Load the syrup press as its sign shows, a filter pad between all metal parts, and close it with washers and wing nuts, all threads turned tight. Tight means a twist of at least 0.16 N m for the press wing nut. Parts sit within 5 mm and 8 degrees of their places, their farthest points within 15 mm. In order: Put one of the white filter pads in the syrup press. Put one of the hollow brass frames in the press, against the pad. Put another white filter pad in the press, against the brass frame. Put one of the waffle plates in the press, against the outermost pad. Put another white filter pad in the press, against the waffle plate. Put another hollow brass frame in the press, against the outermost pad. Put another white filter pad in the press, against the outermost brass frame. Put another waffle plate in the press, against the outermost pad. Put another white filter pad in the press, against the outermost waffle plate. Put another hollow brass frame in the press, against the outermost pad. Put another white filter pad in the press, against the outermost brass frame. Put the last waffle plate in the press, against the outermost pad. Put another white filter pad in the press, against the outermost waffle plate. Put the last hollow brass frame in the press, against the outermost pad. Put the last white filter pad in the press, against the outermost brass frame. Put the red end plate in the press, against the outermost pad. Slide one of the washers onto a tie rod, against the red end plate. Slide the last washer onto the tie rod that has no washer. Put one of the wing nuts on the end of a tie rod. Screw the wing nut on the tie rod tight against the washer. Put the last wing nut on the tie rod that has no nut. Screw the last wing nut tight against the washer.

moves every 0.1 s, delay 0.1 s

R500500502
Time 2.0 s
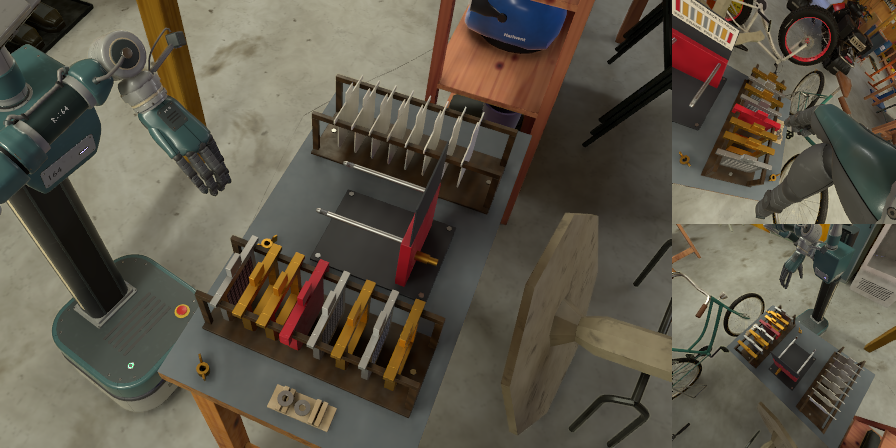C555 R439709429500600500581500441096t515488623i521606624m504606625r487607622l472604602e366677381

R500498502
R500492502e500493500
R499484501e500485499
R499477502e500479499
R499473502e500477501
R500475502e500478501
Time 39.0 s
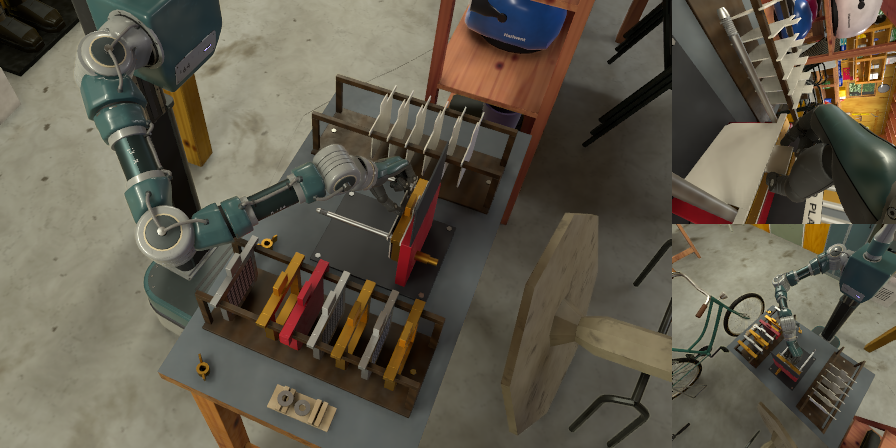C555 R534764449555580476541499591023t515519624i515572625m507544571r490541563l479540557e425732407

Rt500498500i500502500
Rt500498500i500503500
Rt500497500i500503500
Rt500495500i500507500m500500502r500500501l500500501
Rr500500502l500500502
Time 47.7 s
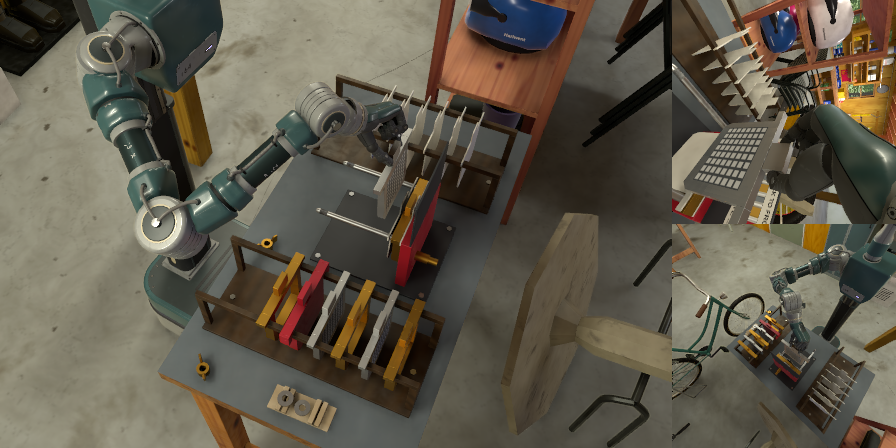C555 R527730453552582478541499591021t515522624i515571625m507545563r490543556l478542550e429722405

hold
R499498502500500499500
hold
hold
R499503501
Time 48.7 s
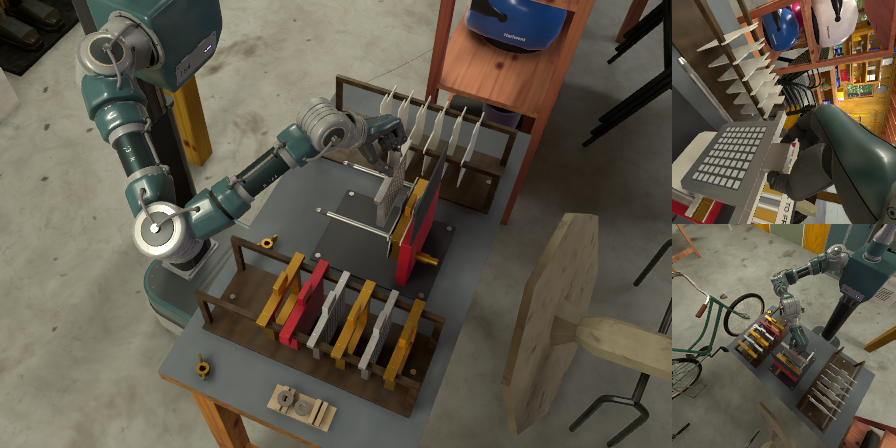C555 R528739452553582478541498591021t515522624i515571625m507545563r490543556l478542550e426727405

R502542500e491518504
R503541500e493518505
R506531498
R509520497
R510509497
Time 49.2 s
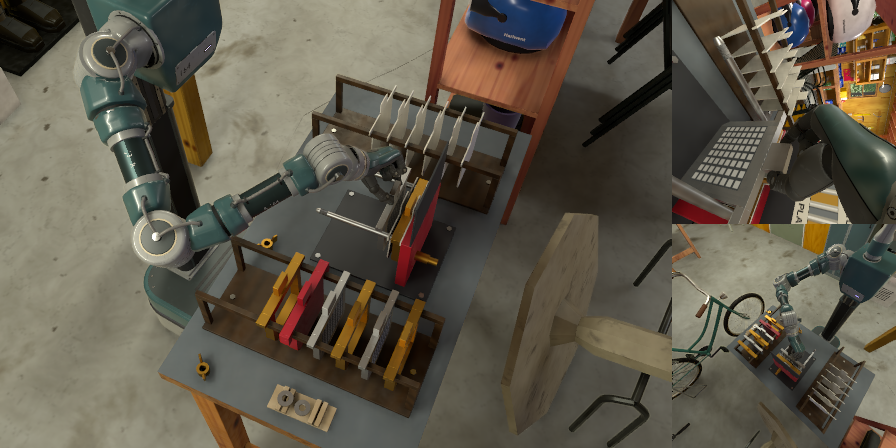C555 R530760451553582478541498591021t515522624i515571625m507545563r490543556l478542550e423735408

R508503498
R504500500
R500502501
hold
R499500501500501500500
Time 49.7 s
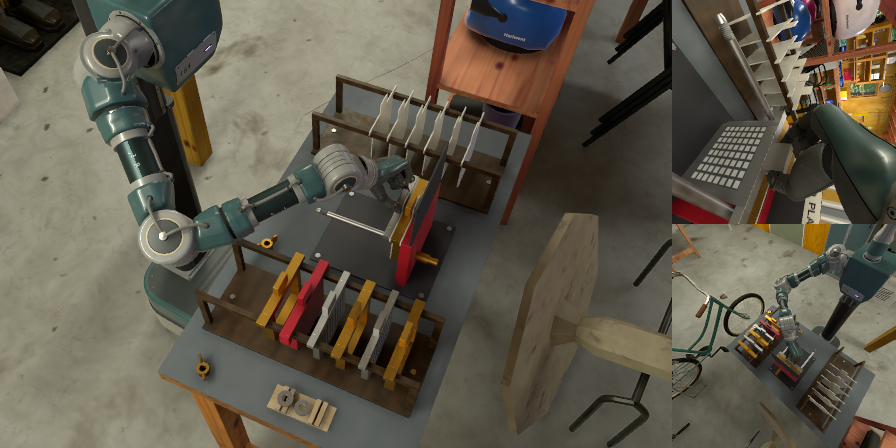C555 R533764449553582478541498591021t515522624i515571625m507545563r490543556l478542550e425737409

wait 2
R499499502t501517496i502483496
Rt500506499i501494499
Rt500499500i500501500
Rt500499500i500501500
Rt500499500i500502500
R500500501t500498500i500502500
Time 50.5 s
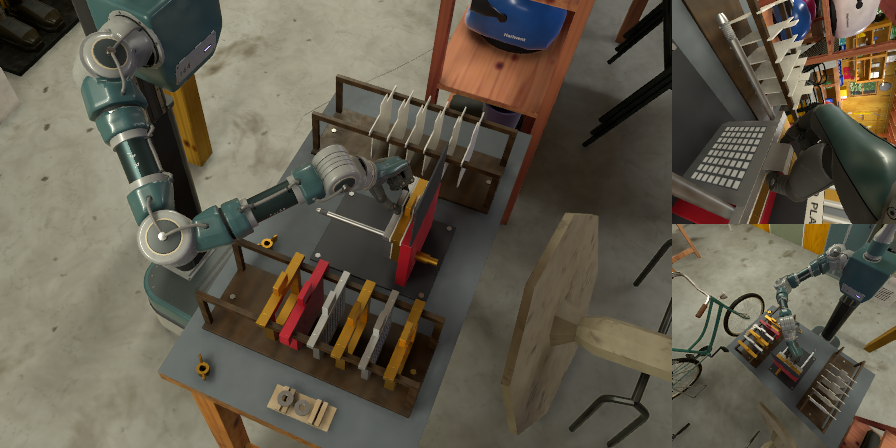C555 R533764449553582478542498591024t515520624i515573625m507545563r490543556l478542550e424737409

Rt500495500i500505500m500500502r500499501l500499501
Rt500493500i500507500m500499506r500499502l501497503
Rt500495500m500498507r500498506l500499504
Rm500499507r500499504l500499503
Rm500500505r500499507l501499505
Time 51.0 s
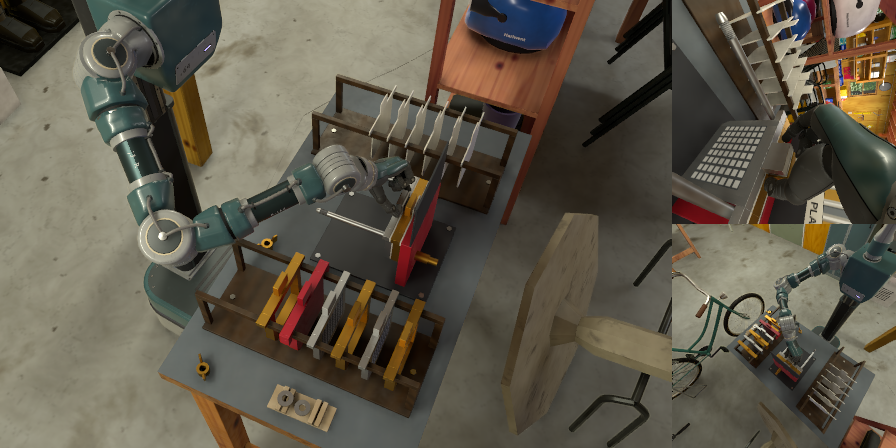C555 R533764449553582478542498591033t515513624i515580625m507543569r490541560l478540554e425737409

Rm500500504r500499505l501499504
R499499502r500499503l501500504
R497494503r500500502
R493486505r500500501
R489475511
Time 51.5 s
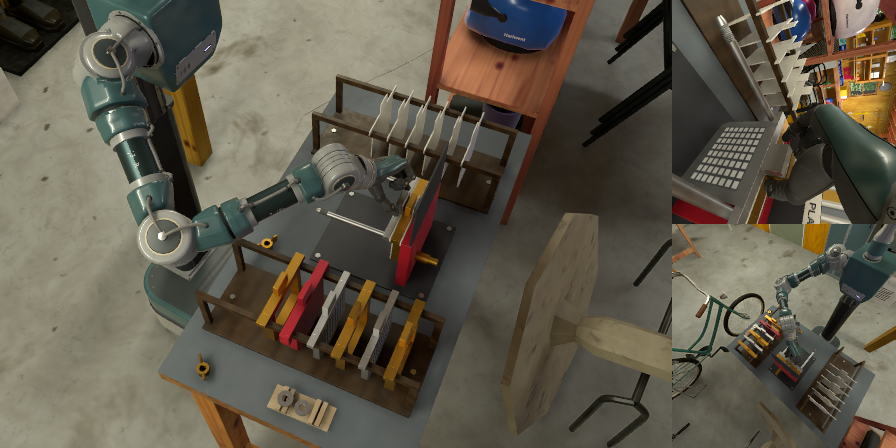C555 R533763450553582478542498591034t515513624i515581625m507543574r490540566l479539559e424737409

R486469520500499500500
R489479536
R495493551
R499502559
R499503559
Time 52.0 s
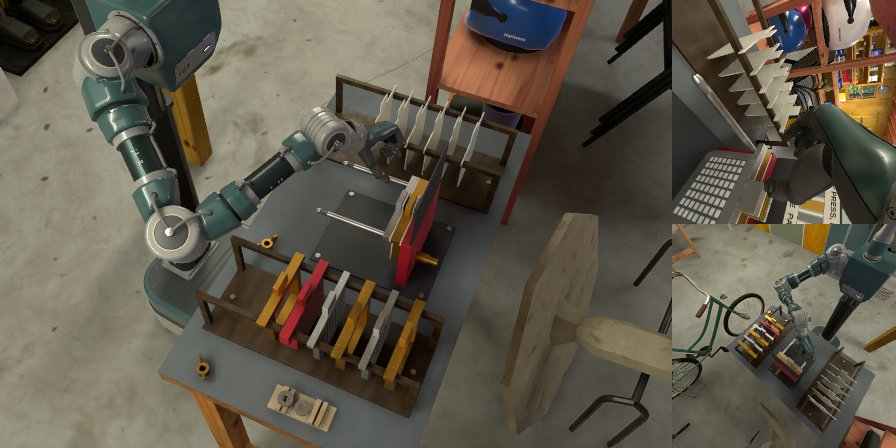C555 R529753466553582478541498591034t515513624i515581625m507543574r490540566l479539559e428735410

R498504558500499500500
R498504558
R498504557
R499504558
R499504558
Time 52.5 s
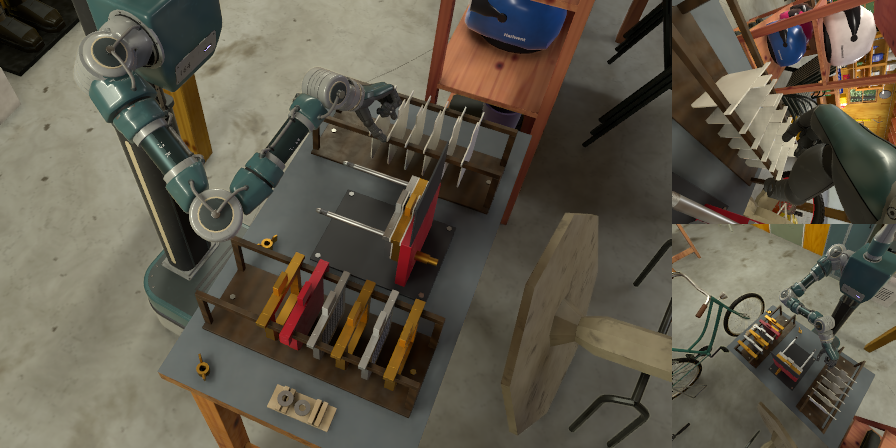C555 R529756496553582478541498591034t515513624i515581625m507543574r490540566l479539559e443740424

R499504557
R498506555
R499511550
R499519535500499500500e507508523
R499526518e498510510
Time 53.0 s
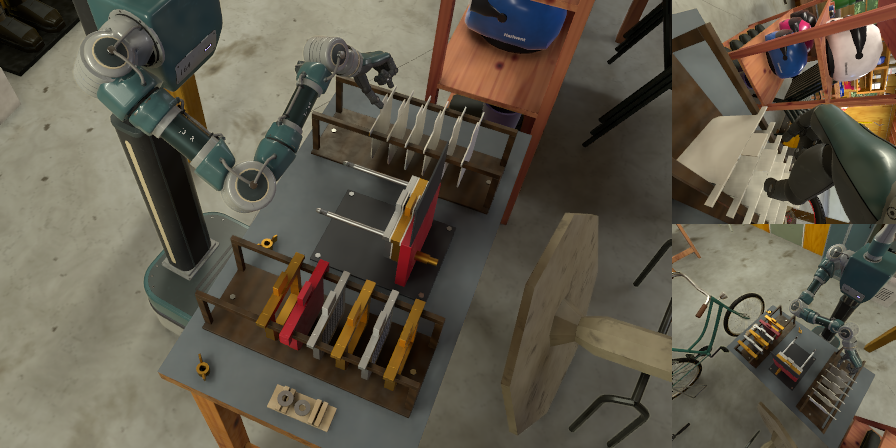C555 R529760524553582478541498591034t515513624i515581625m507543574r490540566l479539559e456745443

R499525505
R498518501
R499509500
hold
hold
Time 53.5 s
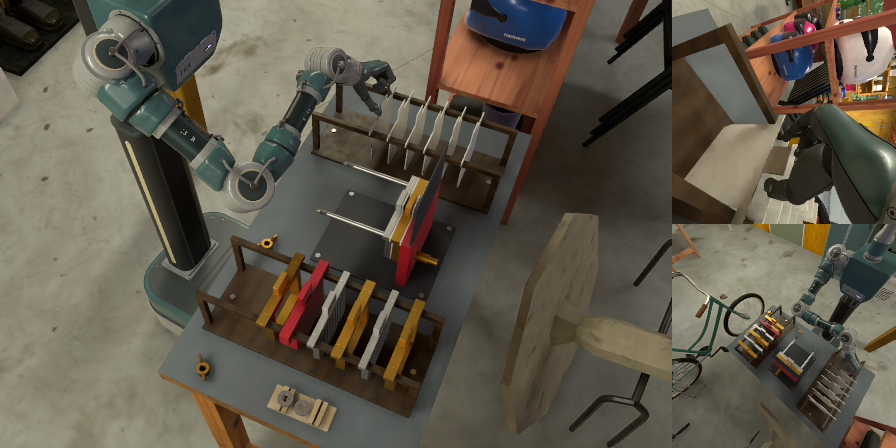C555 R529769527553582478540498591034t515513624i515581625m507543574r490540566l479539559e454749446

R499500501
hold
hold
hold
R499500500
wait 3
R499500501500501500500t500505500i500495500
R499501500
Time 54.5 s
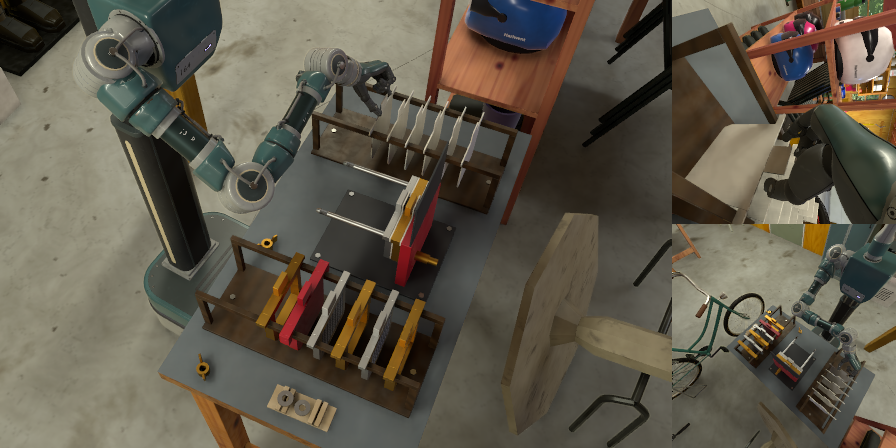C555 R529769526553582478540498591034t515513624i515581625m507543574r490540566l479539559e454749446

Rt500505500i500495500
Rt500504500i500495500
Rt500504500i500495500
Rt500504500
Rt500502500i500497500r500500499
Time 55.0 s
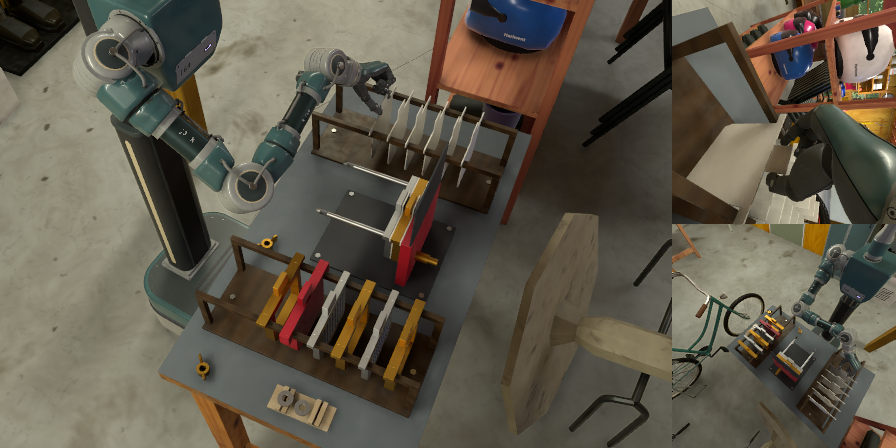C555 R529770526553582478541498591023t515519625i515573626m507543574r490540566l479539559e454749446

Rm500500498r500500498l500500499
R499499501t500503499i500496499r500500497l500500498
R499494501t500504499i500496499m500500497
R500486501l500500498
R500473501
R500461501
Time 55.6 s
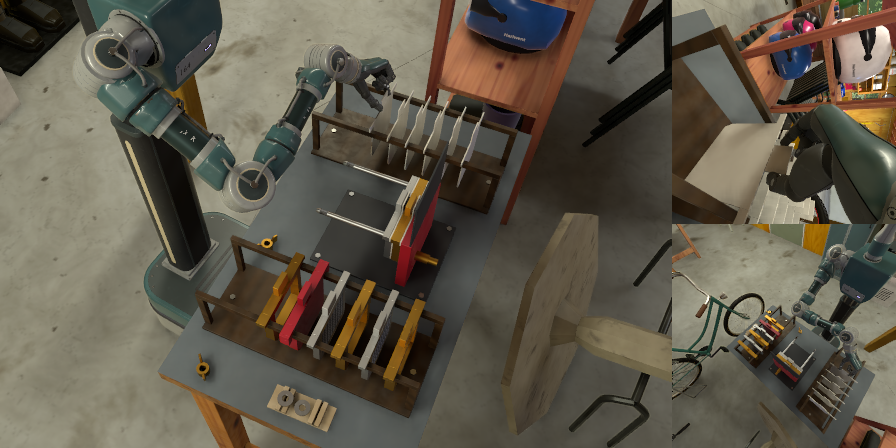C555 R529766526553582478541498591022t515520624i515572625m507543571r490540563l478539557e455748446

R500452501
R500447501e520465497
R500446500e523448490
R499447498e520444488
R499453488500501500500e509458485
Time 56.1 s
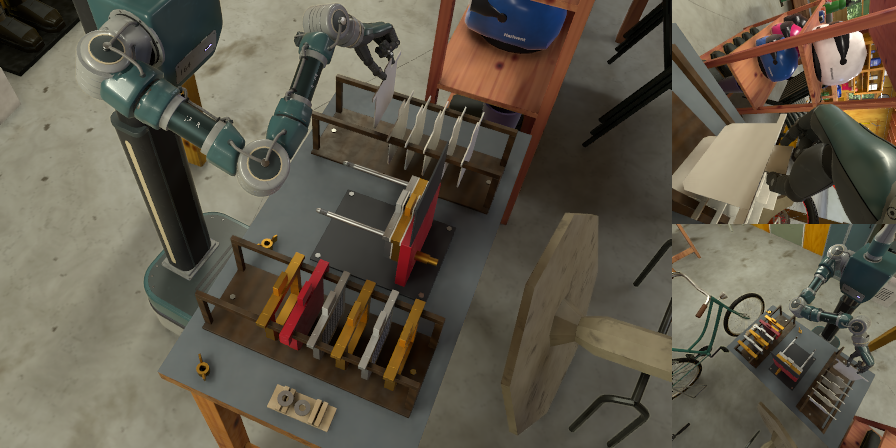C555 R529740526553582478541498591022t515520624i515572625m507543571r490540563l478539557e464732445

R498461475e498475480
R498476461e488490473
R498491451
R498499447
R497500447e471510466
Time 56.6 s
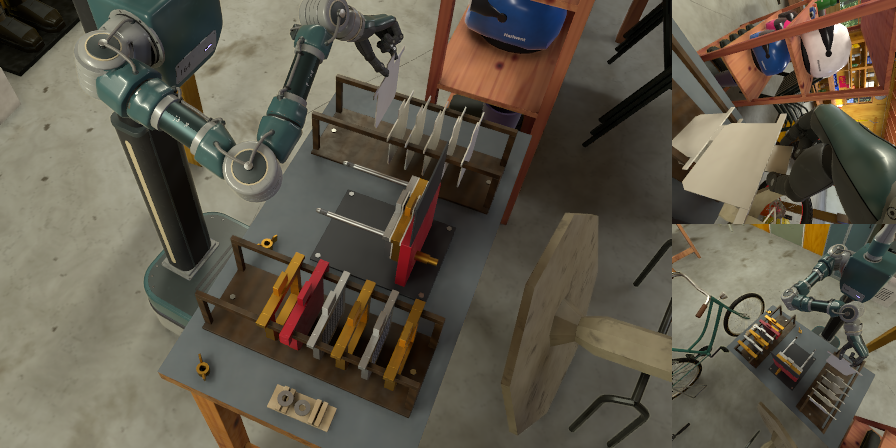C555 R528726508553582478542498591022t515520624i515572625m507543571r490540563l478539557e461720432

R497500448e471511471
R497500448
R498500448
R498500448499500500500
R498500448
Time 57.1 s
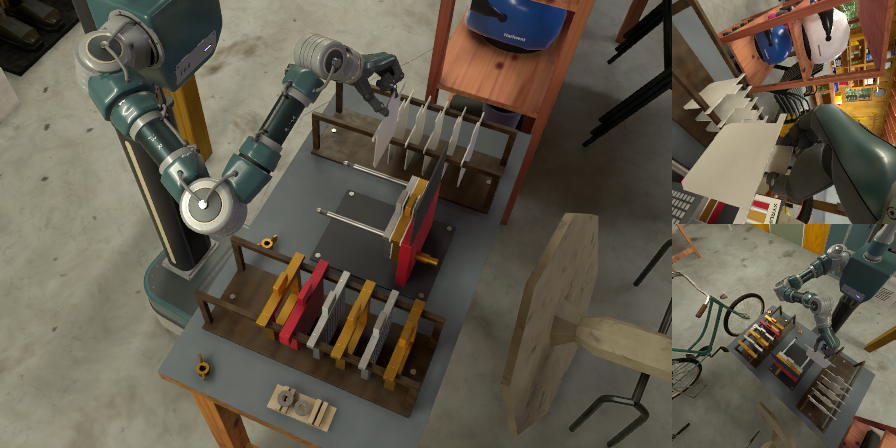C555 R526726480553582478541497591022t515520624i515572625m507543571r490540563l478539557e445724416

R498500449
R499504454
R499510461
R499513476
R499513490
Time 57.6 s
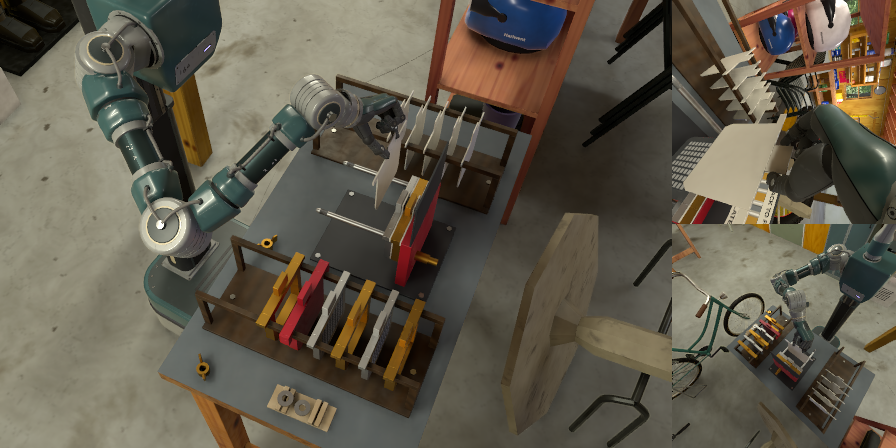C555 R525729455553582478541498591022t515520624i515572625m507543571r490540563l478539557e430725406

R499508500
hold
R500500502
hold
hold
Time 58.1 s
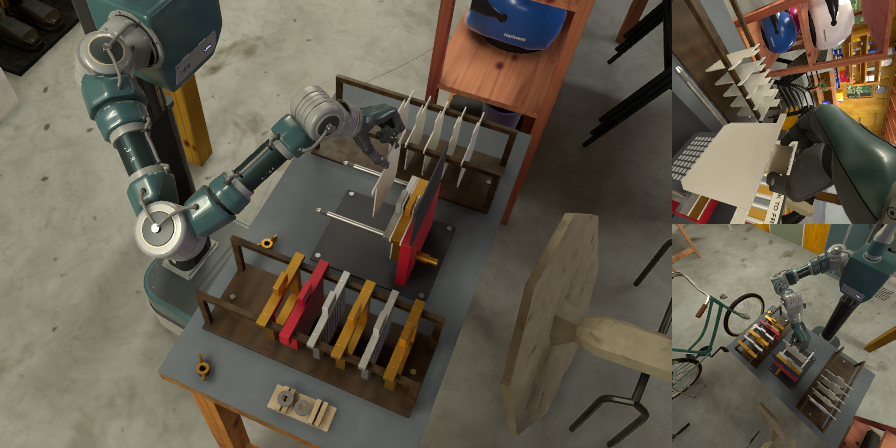C555 R525732453553582478541498591022t515520624i515572625m507543571r490540563l478539557e428726406

R499504502
R500509503499500499500
R500516502
R501522501
R502529500
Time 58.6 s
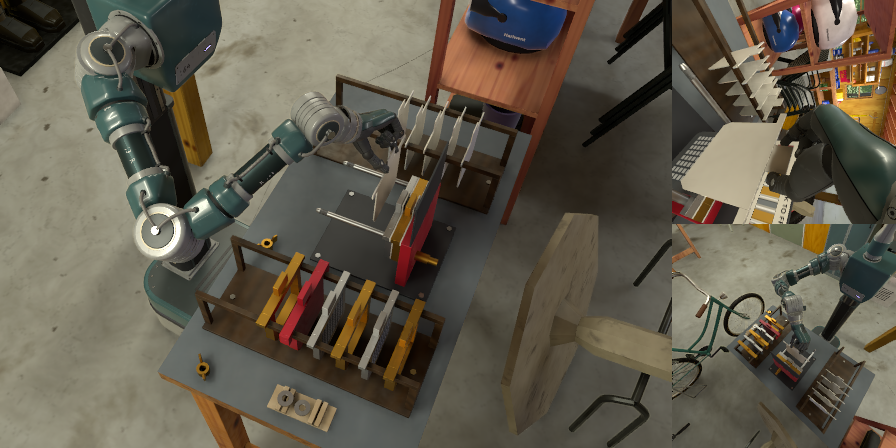C555 R525737454554581477541499591022t515520624i515572625m507543571r490540563l478539557e427728406

R504535499
R504539499
R504540499
R505534499
R506527498
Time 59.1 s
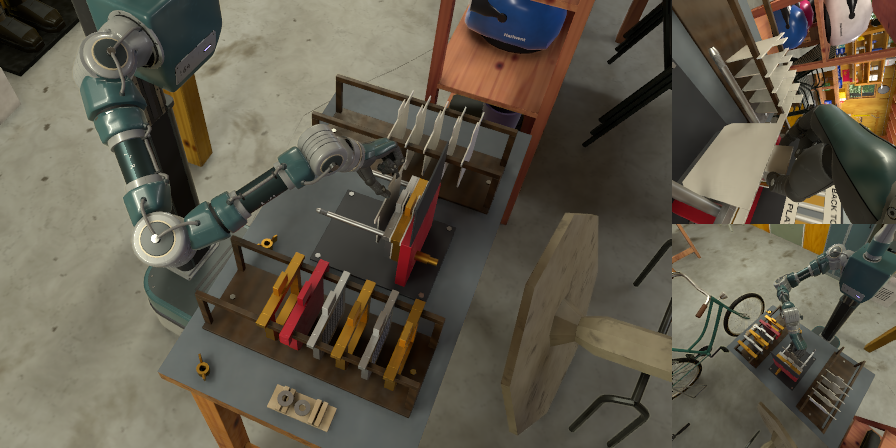C555 R528756452553581477541499591022t515520624i515572625m507543571r490540563l478539557e423737408

R505518499
R504511499
R502506500
R500505501
hold
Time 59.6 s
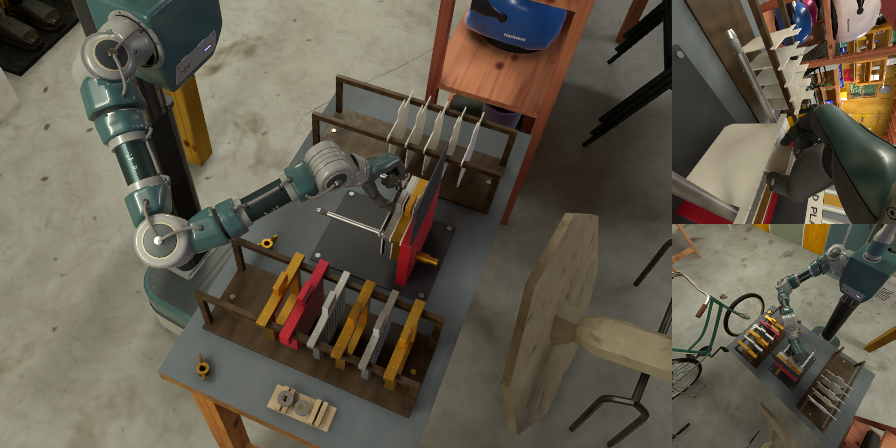C555 R530764451553581477541499591022t515520624i515572625m507543571r490540563l478539557e422740410

hold
hold
hold
hold
R500499502
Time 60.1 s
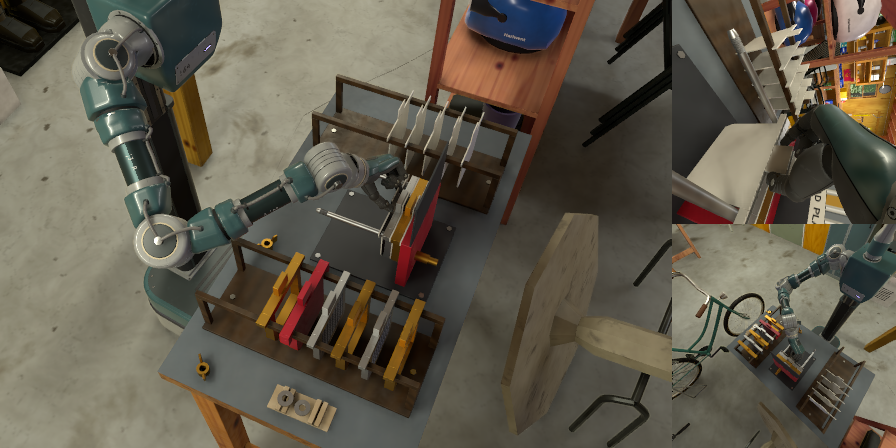C555 R530764451553581477541499591022t515520624i515572625m507543571r490540563l478539557e422741410

hold
hold
hold
Rt500502500i501498500
Rt501500500i500499500
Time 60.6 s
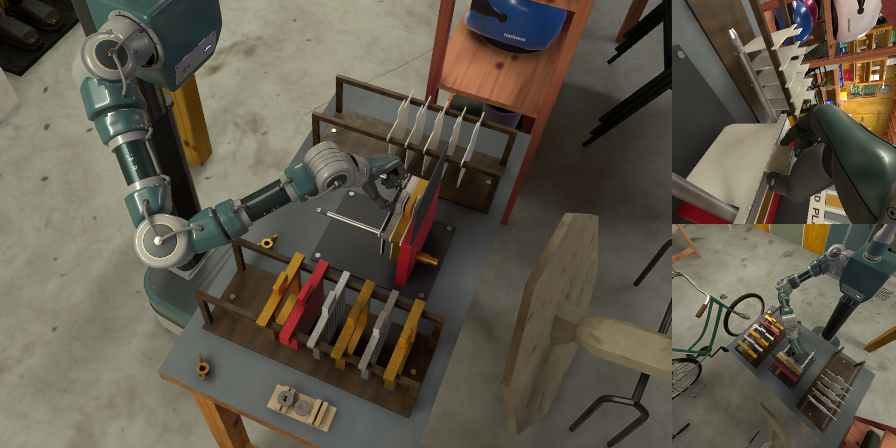C555 R530764451553581477541499591022t515520624i515572625m507543571r490540563l478539557e422741410

Rt500499500i500501500
Rt500498500i500502500
Rt500498500i500503500
Rt500497500i500503500
Rt500495500i500507500m500500502r500500501l500500501
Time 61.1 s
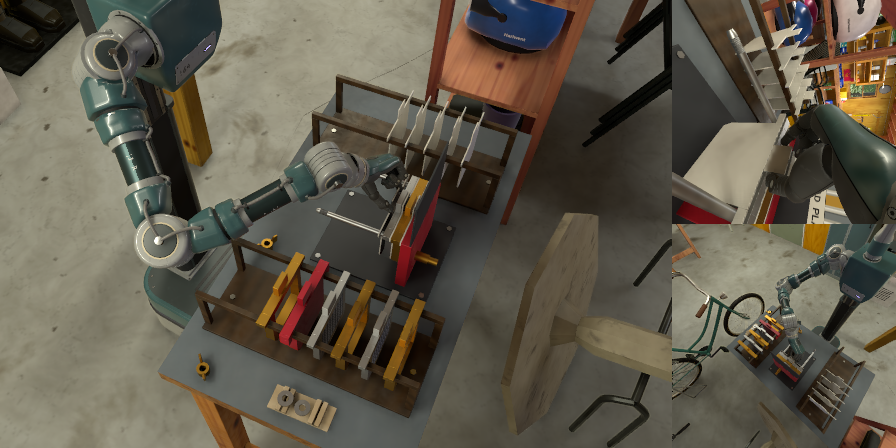C555 R530764451554581477541499591026t515518624i515575625m507543571r490540563l478539557e422741410

Rr500500502l500500502
Rm500500503
Rr500500502l501500502
R499496502
R496491503
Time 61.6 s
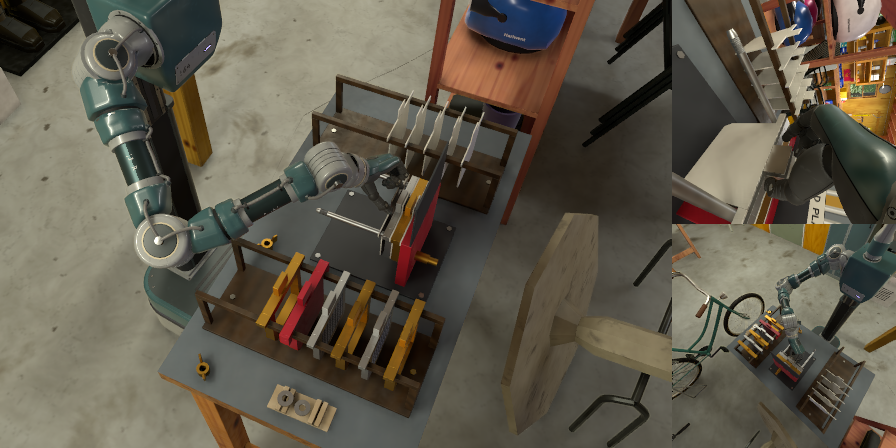C555 R530764451553581477541499591034t515513624i515581625m507543574r490540565l478539559e422741410

R490481503
R482471503
R473472494
R465486479
R461498466
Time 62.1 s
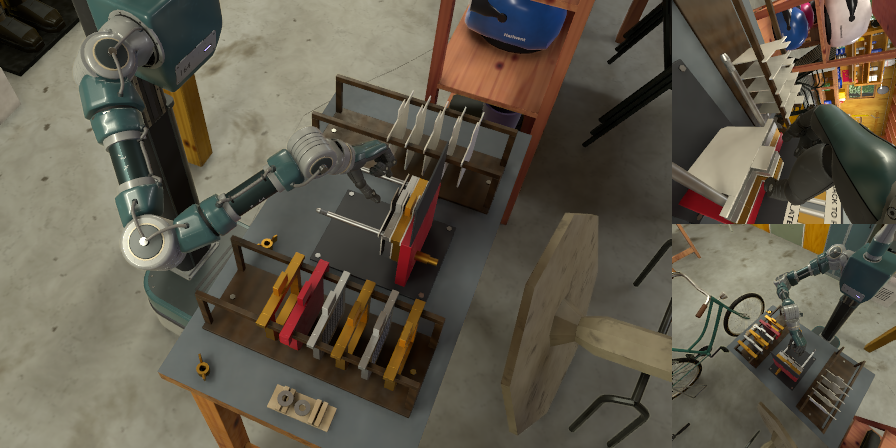C555 R521753450554581477541499591034t515513624i515581625m507543574r490540566l479539559e418737407

R459504463
R460504463
R461504464501500501500
R461504463
R460504463
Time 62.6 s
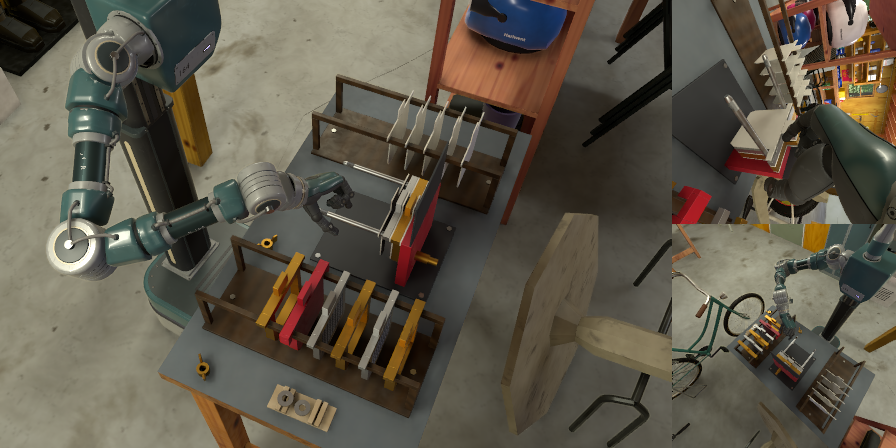C555 R499755430554582478541498591034t515513624i515581625m507543574r490540566l479539559e391731400

R460504463
R460504463
R462506463
R464509465500501501500
R471516474
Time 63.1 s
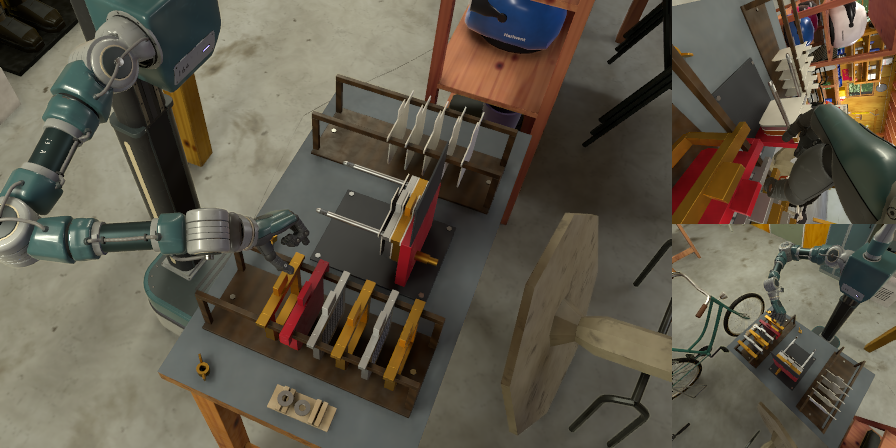C555 R478758410554582478540498591034t515513624i515581625m507543574r490540566l479539559e366717400

R483524485
R493526495
R498521500
R499513501499500500500
hold
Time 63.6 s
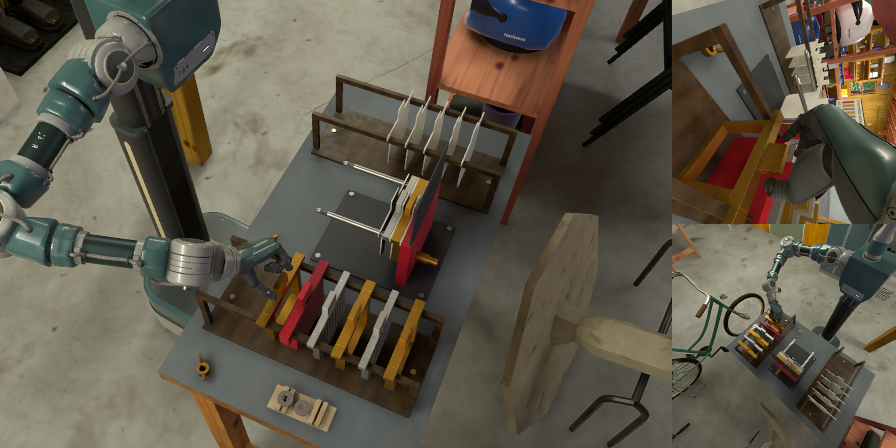C555 R472769404553582479541497591034t515513624i515581625m507543574r490540566l479539559e359713402

hold
hold
Rt500506500i500494500
R500499501500499500500t500512500i500489500
Rt500512500i500488500
Rt500502500i500497500
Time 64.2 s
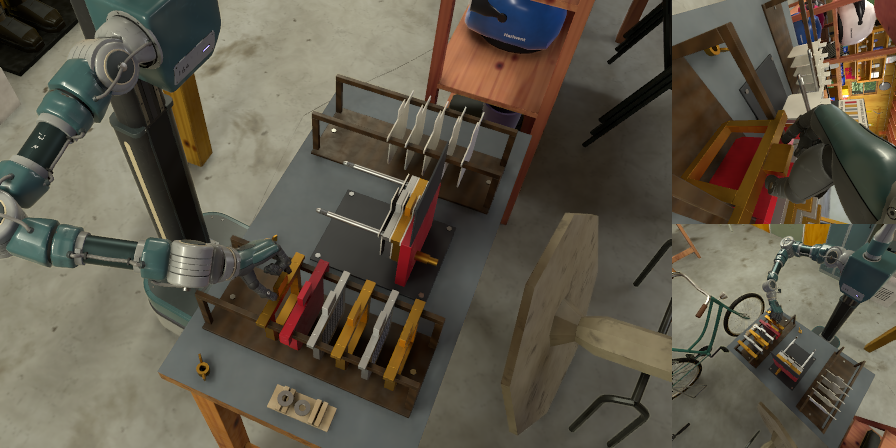C555 R471770404553582478540498591026t515518624i515575626m507543574r490540566l479539559e360713402

Rt500508498i501492498m500501498r500500498l500500499
Rt501517496i502484496m500500497r500500497l500500497
Rt502522494i503480494m500500497l501500497
Rm500500497r500500497
R499498502t502523494i503478494m500500497r500500497l501501498
R499493502m500500497l500500498
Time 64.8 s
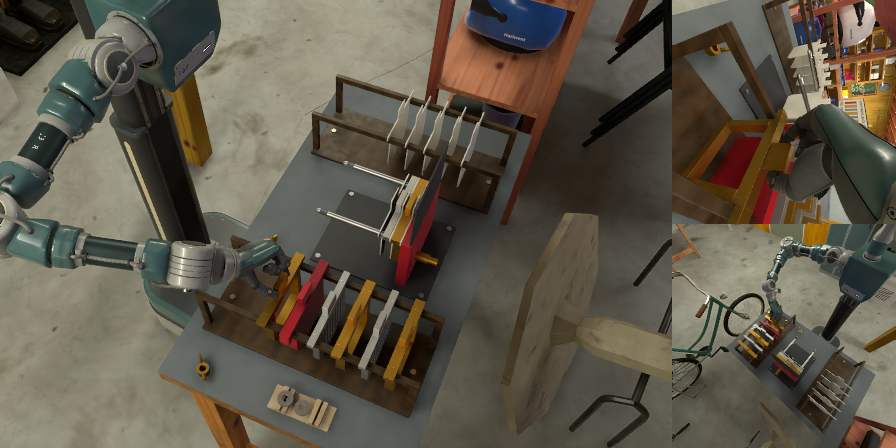C555 R471770404553582479540498592020t515522624i516571625m507543570r490540562l479539556e360713402

R499485502m500500497r500500497l500500498
R501470501m500500497l500500498
R500458502m500500497r500501497l500501498
R500448502
R500444502t500523494m500501498l500501498
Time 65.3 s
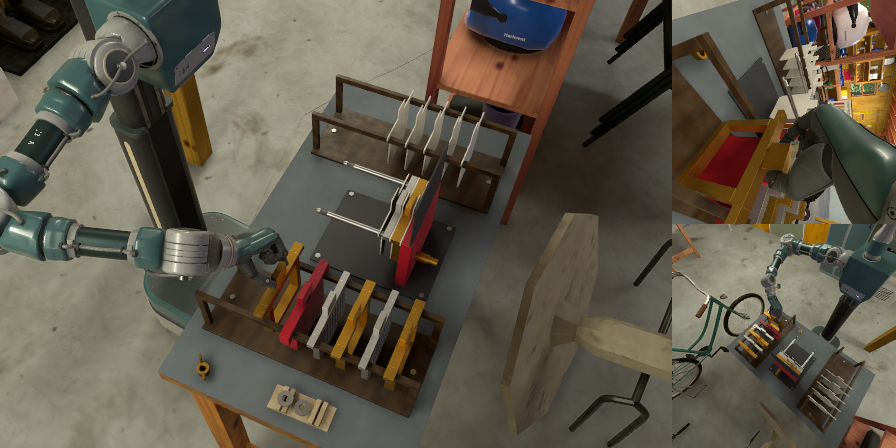C555 R471757404553582479540498592020t517522624i516571625m507543565r490540558l479540553e358709402

R500444502r500501499
R501446503
R508450510e513506495
R517458519m500501499r499501499l500501500e525515492
R528474530e538521490
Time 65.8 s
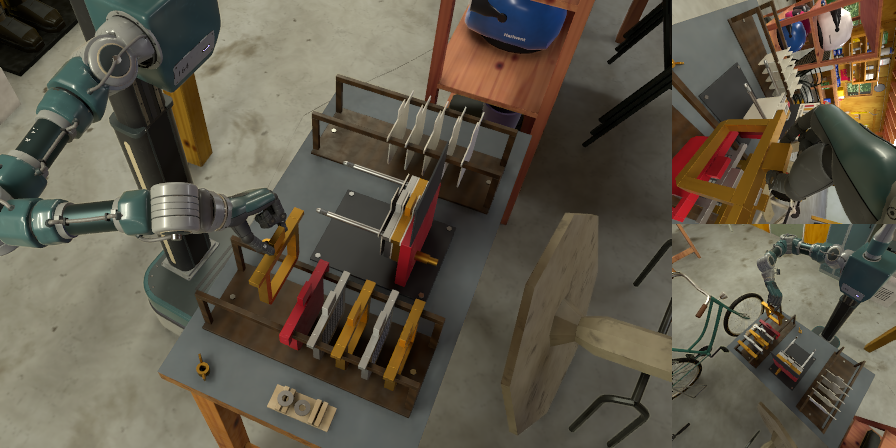C555 R473730406553582478540498592021t516522624i516571625m507545564r490542557l478541551e361707401

R535489537e544523491
R537497541
R536498541
R535498540
R535498540
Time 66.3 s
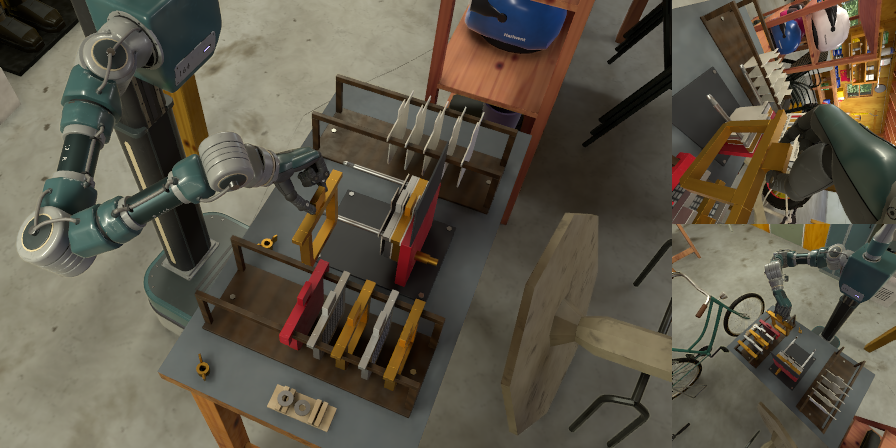C555 R492726424553582478541498591021t516522624i516571625m507545563r490542556l478542551e385718396

R536498540
R536498540
R536498540
R535498540e546501512
R532503537e539502513
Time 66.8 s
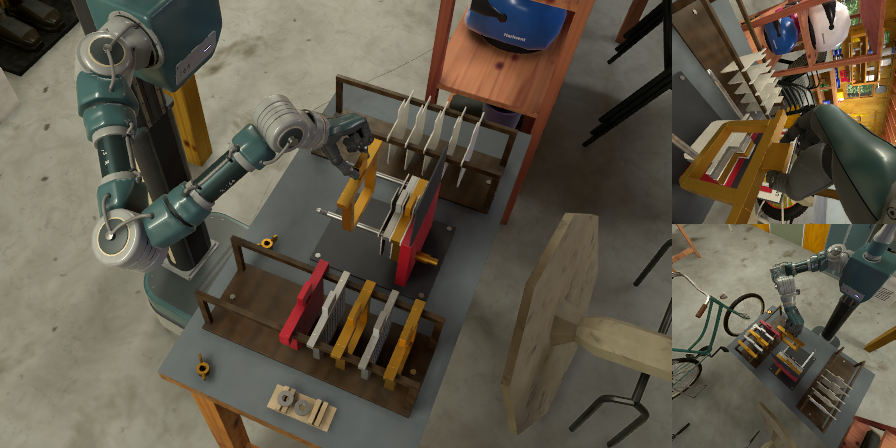C555 R512726444552582478541498591021t516522624i516571625m507545563r490542556l478542551e412723399

R526507531500500499500
R516511519
R506511509
R500507503
hold
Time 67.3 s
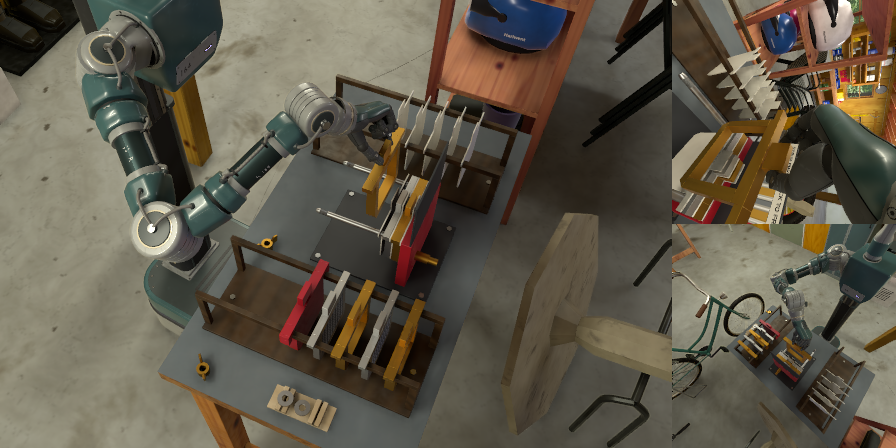C555 R523732455553582478541498591021t516522624i516571625m507545563r490542556l478542551e426725405

hold
hold
hold
hold
R499503501499500500500
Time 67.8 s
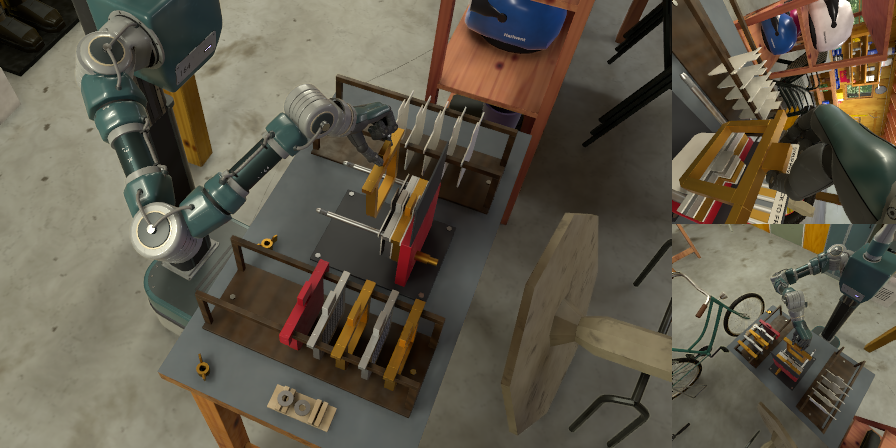C555 R523732455553582478541498591021t516522624i516571625m507545563r490542556l478542551e426726405

R499509501
R500518501
R501524501
R501533500
R502539500
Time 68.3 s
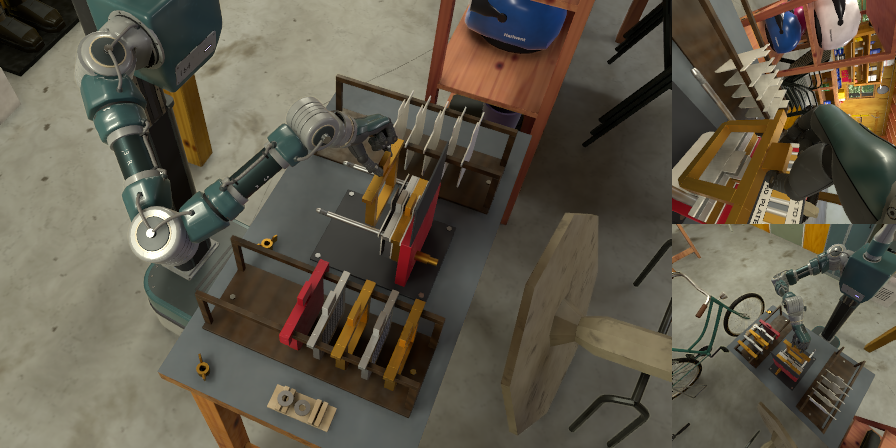C555 R523741454553582477541499591021t516522624i516571625m507545563r490542556l478542551e424729405

R502543500
R503540500
R506530498
R510517497
R510506497t499523493i502477493r500501499
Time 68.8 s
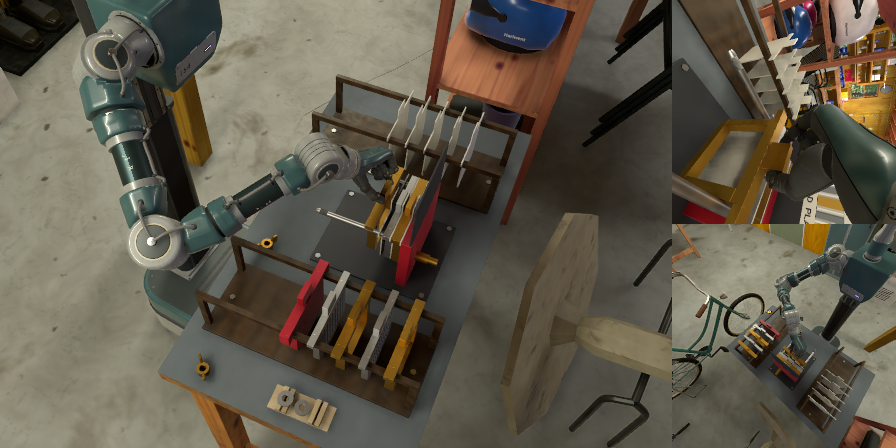C555 R526761452553582477541499591021t516522624i516571625m507545563r490542556l478542551e420739408

R507502498
R504500499
R501502501
R499501502
hold
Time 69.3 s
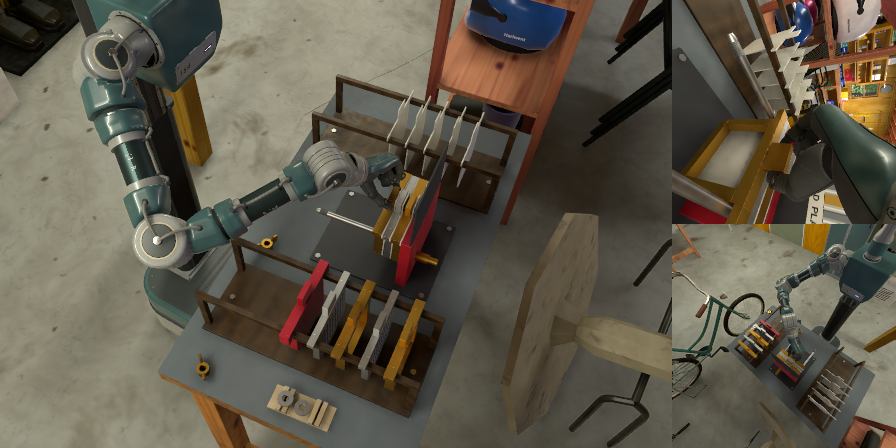C555 R529764451553582478541499591021t515522624i515571625m507545563r490543556l478542551e422739409

R499498501
hold
R500499501t500517496i503483496
Rt500506499i501494499
R499499502t500499500i499500500
